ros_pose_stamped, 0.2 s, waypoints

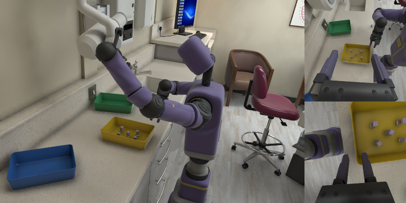R 256 -19 120, 10 40 -91, 99 0 11, 26. L 354 206 444, 12 -87 -47, -99 -6 -15, 68. Camera -19 1034 713, 25 -88 -41, -95 -31 8
right_pose: {position: {x: 0.2560, y: -0.0186, z: 0.1197}, orientation: {x: -0.683, y: -0.699, z: -0.183, w: 0.107}}
right_gripper: {position: 0.0256}
left_pose: {position: {x: 0.3541, y: 0.2060, z: 0.4441}, orientation: {x: 0.598, y: -0.614, z: 0.416, w: 0.304}}
left_gripper: {position: 0.0680}

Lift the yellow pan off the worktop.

right_pose: {position: {x: 0.2532, y: -0.0155, z: 0.1056}, orientation: {x: -0.683, y: -0.698, z: -0.185, w: 0.107}}
left_pose: {position: {x: 0.3537, y: 0.2050, z: 0.4443}, orientation: {x: 0.598, y: -0.614, z: 0.417, w: 0.303}}
